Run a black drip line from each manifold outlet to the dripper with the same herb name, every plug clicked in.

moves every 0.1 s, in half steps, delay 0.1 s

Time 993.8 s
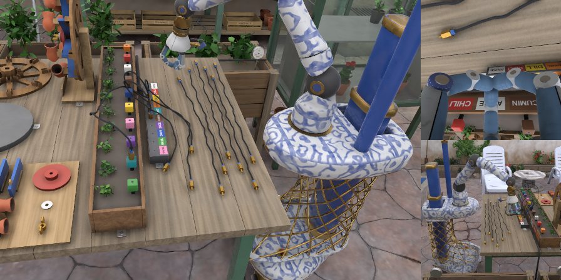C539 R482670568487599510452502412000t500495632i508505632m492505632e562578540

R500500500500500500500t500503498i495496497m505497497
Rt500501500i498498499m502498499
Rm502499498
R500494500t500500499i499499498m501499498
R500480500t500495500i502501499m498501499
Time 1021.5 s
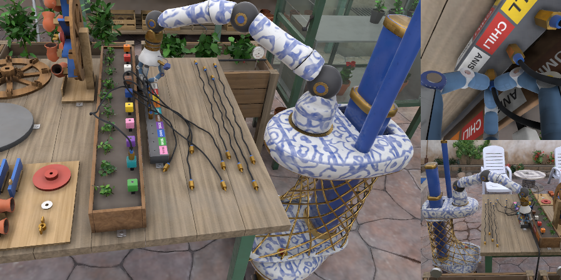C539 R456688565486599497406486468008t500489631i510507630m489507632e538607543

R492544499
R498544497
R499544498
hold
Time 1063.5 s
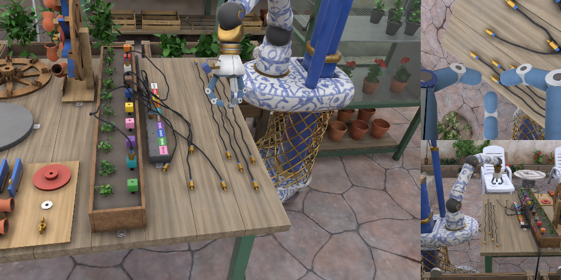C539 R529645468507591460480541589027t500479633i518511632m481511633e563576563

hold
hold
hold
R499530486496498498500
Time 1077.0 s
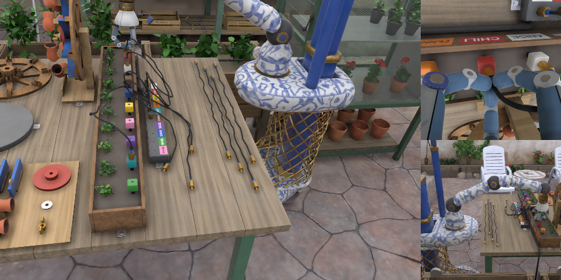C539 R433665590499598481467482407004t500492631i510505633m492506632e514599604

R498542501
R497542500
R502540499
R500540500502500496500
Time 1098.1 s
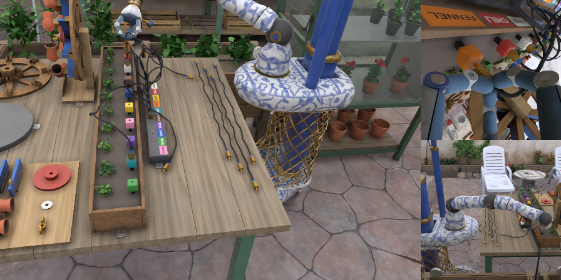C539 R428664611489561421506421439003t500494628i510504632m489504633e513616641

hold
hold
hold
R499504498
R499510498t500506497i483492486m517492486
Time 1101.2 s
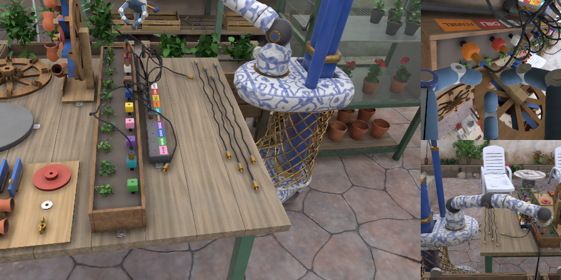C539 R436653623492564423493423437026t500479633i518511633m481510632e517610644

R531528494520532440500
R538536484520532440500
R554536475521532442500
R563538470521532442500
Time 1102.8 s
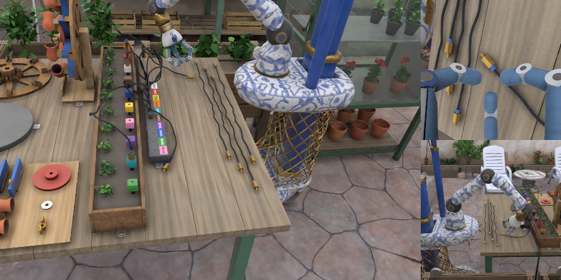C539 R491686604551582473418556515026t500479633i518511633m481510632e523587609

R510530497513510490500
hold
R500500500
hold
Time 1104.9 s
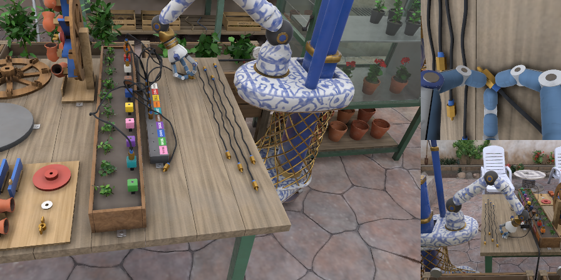C539 R497698602554581478425559530014t500485633i513507633m487507633e520591604

Rt500502498i496498497m504498497
hold
R500494500t500503499i496498498m504498497
R500484500i495498497m505498497
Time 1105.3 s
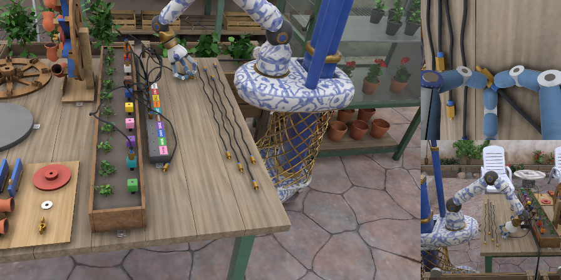C539 R497698602555581478425559530012t500486631i512506632m487507632e520591604

R501478502i494498497m506497497
R501472502500500503500t500502499i494498496m507497496
R502462499506500515500t500503499i493497496
R503454498512500529500i492497495m508497495
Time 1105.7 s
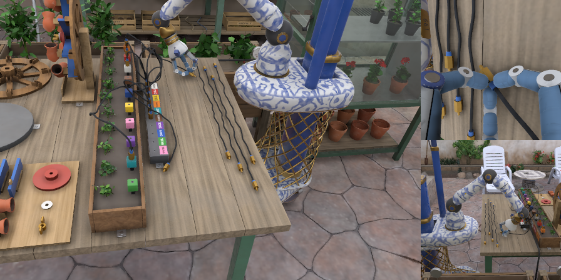C539 R497693603552582479423557531010t500488631i512506632m488506632e522588604

R503452498514500535500t500504498i491496494m509496494
R502456499515500534500
R502472499510500520500i490496493m510495493
Rt500505497i489495492m511495492
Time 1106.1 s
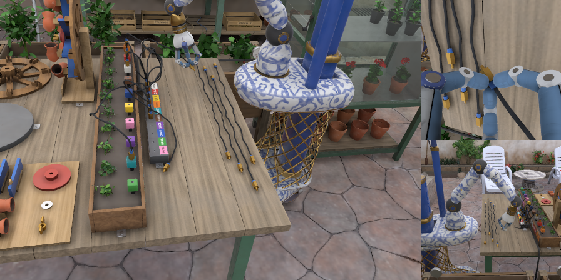C539 R497684602531594487412533535010t500488631i512506632m488506632e538574602

R498500501500500500500
hold
hold
hold
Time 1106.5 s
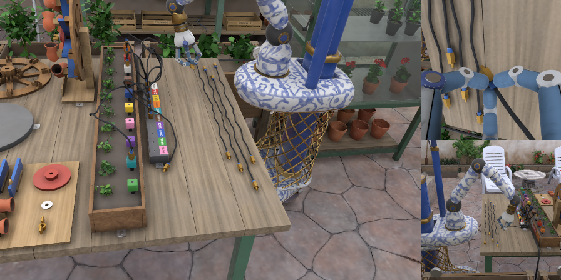C539 R497684602530595488412532536010t500488631i512506632m488506632e540572601

R508490487499514498500
R518480474498528497500
R525472466498536497500
R525468464496542495500
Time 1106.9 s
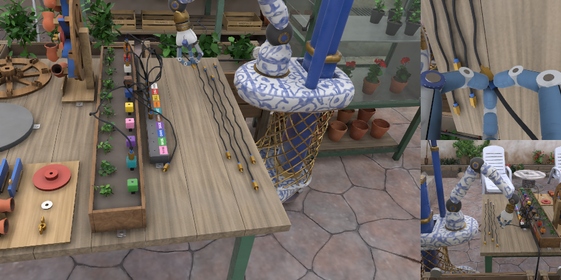C539 R500681598529594483418534547010t500488631i512506632m488506632e543571601

R525470466496540495500
R520476473496530495500
R511488484498516497500
R504496495499506498500
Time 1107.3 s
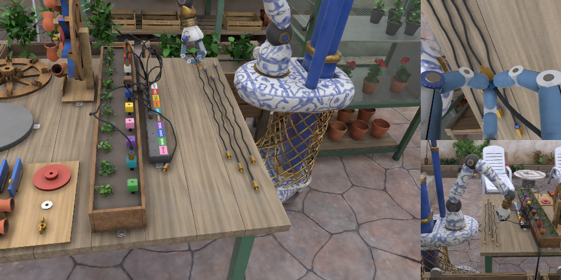C539 R505675592526593474434537565010t500488631i512506632m488506632e551566602

Rt500504498m512496492
hold
hold
B500505500
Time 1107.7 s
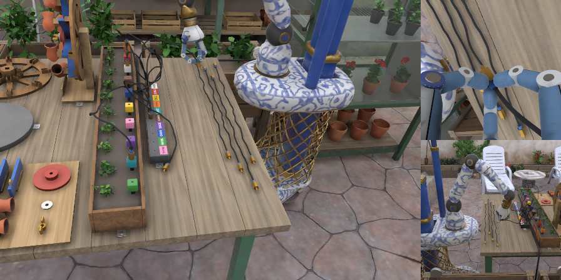C539 R505675591526593473435538566010t500488631i512506632m488506632e551566602

B500513500
B500522500
B500530500
Ri488496491 B500537500
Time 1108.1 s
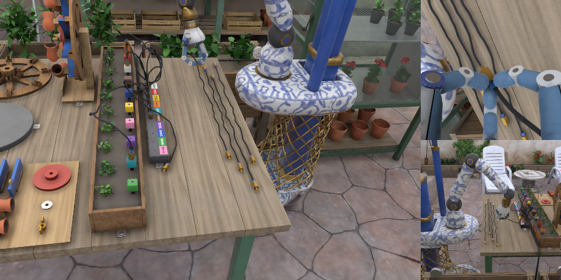C539 R506675585526593473435538566010t500488631i512506632m488506632e552566597

B500543500
B499548500
B499550500
B500550500
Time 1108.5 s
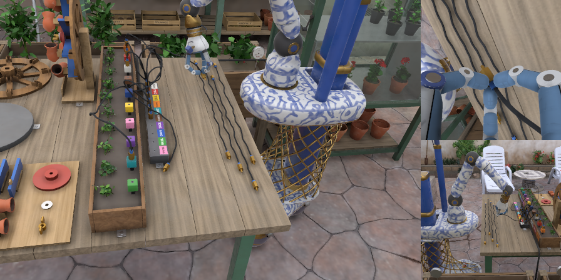C539 R511675565526593473435538566009t500488631i512506632m488506632e557566579

B500549500
B500547499
B500542499
B500536500
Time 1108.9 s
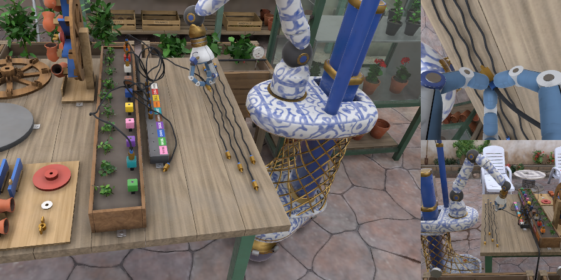C539 R515675545526593473435538566009t500489631i512506632m488506632e561566558

B500529500
B500521500
Rt500503499m513496491 B500512500
hold
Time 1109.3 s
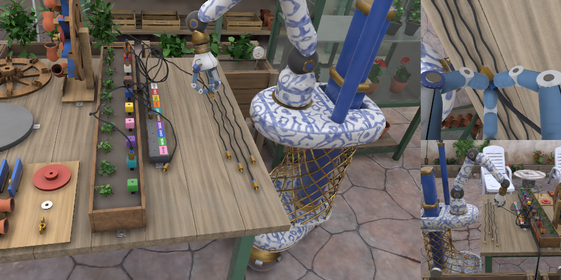C539 R518675533526593473435538566009t500489631i512506632m488506632e564566545

hold
B500500500
hold
hold
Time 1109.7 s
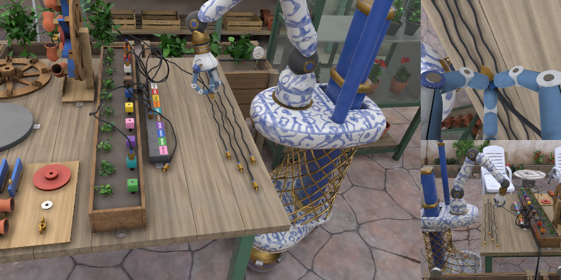C539 R518675533526593473435538566009t500489631i512506632m488506632e564566544

hold
hold
hold
hold
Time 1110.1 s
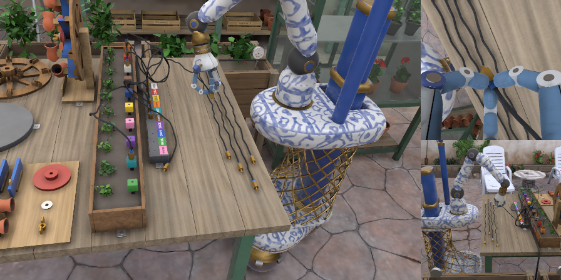C539 R518675533526593473435538566009t500489631i512506632m488506632e564566544

hold
R502496476500504500500t500502499i487496490m513496490
R506494451501510502500
R507492440501512502500
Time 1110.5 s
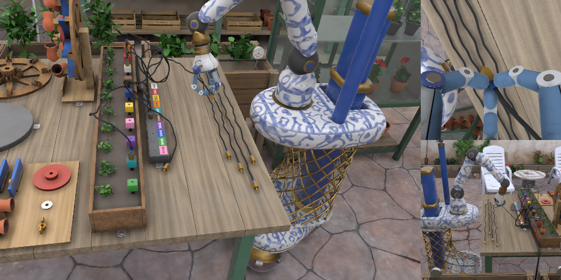C539 R518675530526593473437538568009t500489631i512506632m488506632e565566543

R507492440501512502500
R507492440501512502500
R507492440501512502500t500502500
R507492440501510502500
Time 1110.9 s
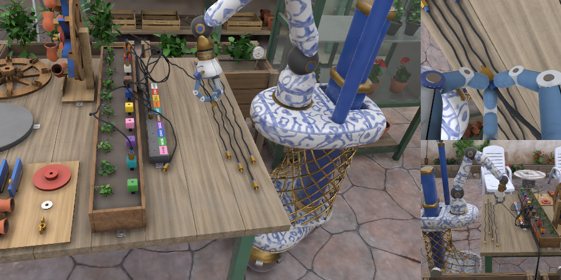C539 R520673516522593472443536574009t500489631i512506632m488506632e569564540

R503492440501510502500
R500492440501510502500
R501492442501510502500t500504497i489495492m511496492
R500490443501510502500t500508494i492494495m508494495
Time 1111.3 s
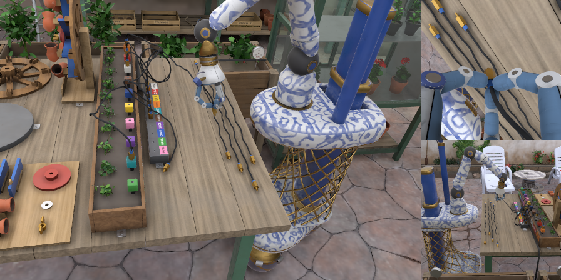C539 R521672503519594472448534579007t500487633i509506630m491506630e572564538

R497490442501510502500
R494492445502510503500
R493492448502510503500i491494494
R493490448501510502500t500508494m509494494
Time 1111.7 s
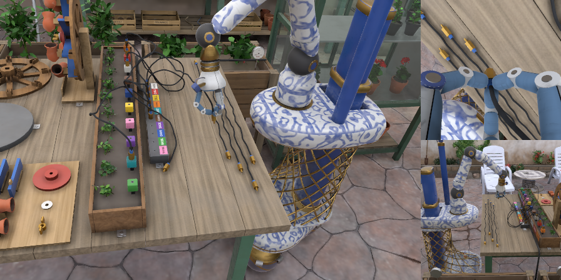C539 R520670490515595473454531583007t500487633i509506631m491506631e572564534

R492490446503508500500
R490490447504508502500
R492492449502508503500
R493490450501508502500
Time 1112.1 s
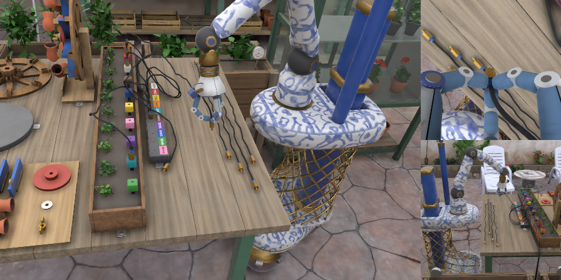C539 R518668479513596474460529587006t500488633i509506631m491505631e571566529

R492492453501508502500
R496496471501506502500
hold
hold
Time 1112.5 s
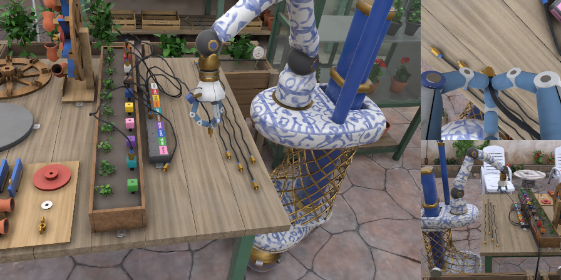C539 R517667471511596475464527589005t500488632i508505631m492505631e570567525

hold
hold
R474480512504496502500
R448460524509494506500
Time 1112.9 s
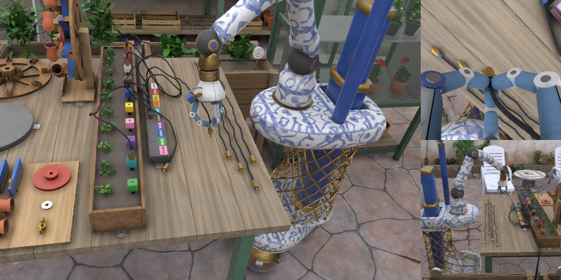C539 R517666471510596475463527589005t500488632i508505631m492505631e571567525

R436450531513492508500
R432446533515490506500
R428444534515490506500
R425448536516490508500
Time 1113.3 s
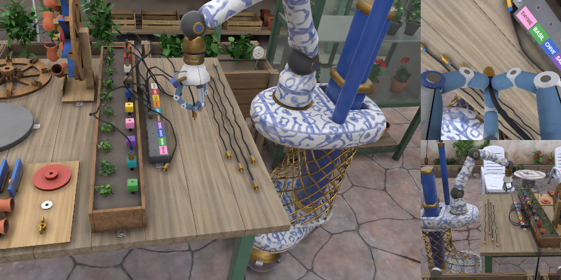C539 R502655478507599485456517588005t500488632i508505631m492505631e567569524

R425458536516490508500
R425468536513490508500
R425482536510490507500
R424494539510492507500
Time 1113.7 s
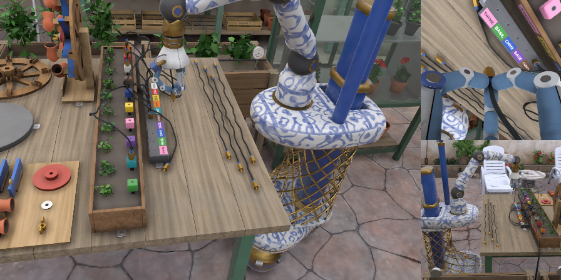C539 R485646486502600495449505586005t500488632i508505631m492505631e559574522

R427506540509492508500
R432516536508490507500
R435522534508490507500
R436528531506492508500
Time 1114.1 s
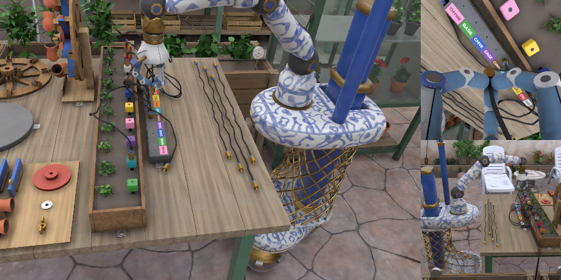C539 R469648495498600502443497582005t500488632i508505631m492505631e548582521

R439534528505494506500
R445536524504494505500
R450538517504494505500
R460534513502496503500
